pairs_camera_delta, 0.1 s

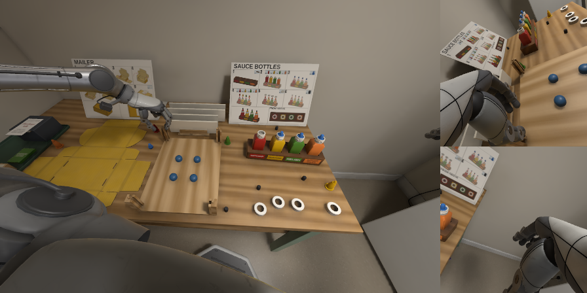R 574 11 366, 0 66 75, 33 -71 63, 104, tips 9 -10 133, 25 112 135, 6 113 135, -11 113 131. L -245 -80 596, 0 66 75, -94 26 -22, 32, tips 15 -26 134, 25 -75 135, 7 -75 135, -11 -44 71. Base. Camera 530, 0 -66 -75

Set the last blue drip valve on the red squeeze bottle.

R: rotation rx=+0.0 ry=+0.1 rz=-0.1 middle middle_x=+0 middle_y=+0 middle_z=+0 | L: position x=-56 y=+1 z=+8 rotation rx=+0.0 ry=-2.4 rz=-1.9 grip=+1 thumb thumb_x=+0 thumb_y=+1 thumb_z=+0 ring ring_x=+0 ring_y=+0 ring_z=+0 | base forward=+0 left=+0 turn_left=+0.0
